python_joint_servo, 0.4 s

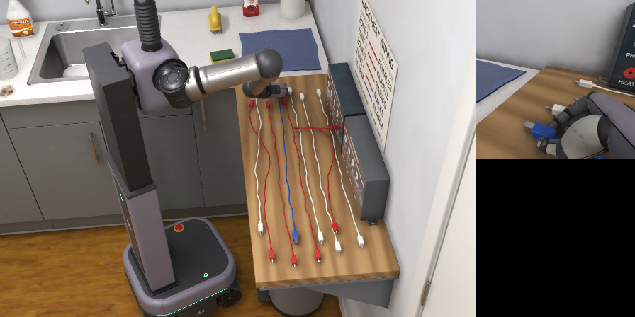R joints 108 25 35 118 5 53 7, 507 6 12, 31 64 -71, 90 -43 0, 5, tips 13 28 105, 13 54 106, 6 37 62, -9 34 55. Torso joints 845. Base. Camera -377 -1566 1328, 30 67 -68, 89 -45 -5
arm.servo_j([1.893, 0.430, 0.617, 2.058, 0.094, 0.918, 0.128])
arm.gripper.move(0.005)
arm.move_thumb(0.013, 0.028, 0.105)
arm.move_index(0.013, 0.054, 0.106)
arm.move_middle(0.006, 0.037, 0.062)
arm.move_ring(-0.009, 0.034, 0.055)
torso.move(0.845)
base.move(0.000, 0.000, 0.000)

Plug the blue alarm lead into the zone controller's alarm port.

arm.servo_j([1.949, 0.450, 0.616, 2.099, 0.130, 0.908, 0.116])
arm.gripper.move(0.000)
arm.move_thumb(0.013, 0.034, 0.103)
arm.move_index(0.014, 0.045, 0.103)
arm.move_middle(0.006, 0.037, 0.058)
arm.move_ring(-0.009, 0.034, 0.052)
